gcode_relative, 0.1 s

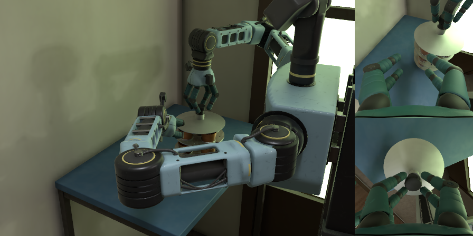R 373 -203 248, 1 0 -100, -60 -80 -1, 26, tips 18 -21 131, 19 21 131, -19 21 131, -19 -22 131. L 432 -58 220, 16 -80 -57, -98 -20 0, 49, tips 19 33 131, 19 -33 131, -19 -32 131, -19 33 131. Base. Camera -12 984 825, 33 -83 -45, -93 -37 0

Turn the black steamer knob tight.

T1 G91 G1 X0.0 Y0.0 Z0.0 A0.0 B0.0 C-0.2 S23.3
T1 M100 (thumb) -0.1 3.2 0.0
T1 M100 (index) 0.0 -2.5 0.0
T1 M100 (middle) 0.0 -3.0 0.0
T1 M100 (ring) 0.0 3.6 0.1
T2 G91 G1 X0.0 Y0.0 Z0.0 A0.0 B0.0 C0.0 S49.0
